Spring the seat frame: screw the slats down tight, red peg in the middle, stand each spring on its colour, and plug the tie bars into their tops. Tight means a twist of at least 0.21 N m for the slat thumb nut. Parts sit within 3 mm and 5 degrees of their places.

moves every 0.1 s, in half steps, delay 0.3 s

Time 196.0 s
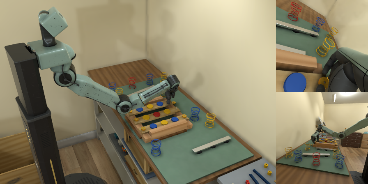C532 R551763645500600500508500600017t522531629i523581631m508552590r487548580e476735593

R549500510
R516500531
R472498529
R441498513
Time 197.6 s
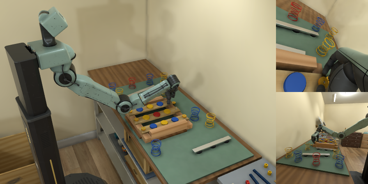C532 R551763645500600500508500600017t522531629i523581631m508552590r487548580e476735593

R553500510i499499500
R519502528i500497499
R472498526
R441496513
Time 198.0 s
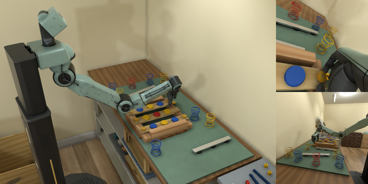C532 R559763644500600500508500600017t522531629i523582631m508552590r487548580e482729592

R452500487
R486502468
R531502471
R556500484
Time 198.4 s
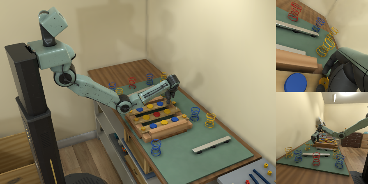C532 R551763645500600500508500600017t522531629i523581630m508552590r487548580e476735593

R548498490
R522500493
Ri500496499
hold
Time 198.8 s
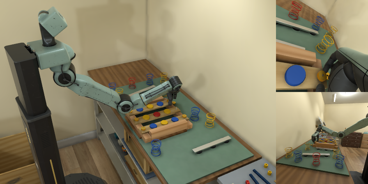C532 R559763642500600500508500600018t522531629i523584631m508552590r487548580e482729591

hold
hold
R483498511500484500500
R467498523500470500500
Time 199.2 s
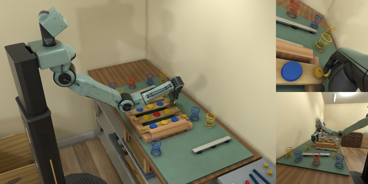C532 R559763642500600500508500600016t522531629i523582631m508552590r487548580e482729591

R472500519500478500500
hold
R498498501i500501500
hold
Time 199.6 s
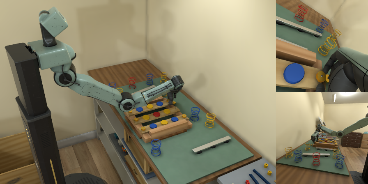C532 R555763645500600500495500600016t522531629i523581630m508552590r487548580e482729593

hold
hold
hold
hold
